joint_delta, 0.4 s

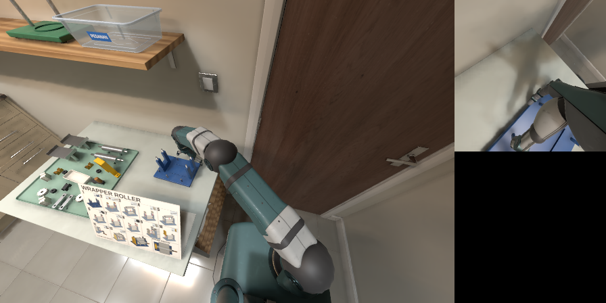R joints -53 67 56 56 142, 468 550 49, 0 62 -79, 2 -78 -62, 96, tips 15 4 125, 21 88 126, 4 150 89. Torso joints 660. Base. Camera 11 184 804, 59 13 -80, 21 -98 0

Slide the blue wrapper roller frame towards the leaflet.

R498476559430487460t500500500i495504499m504408527 B500500500
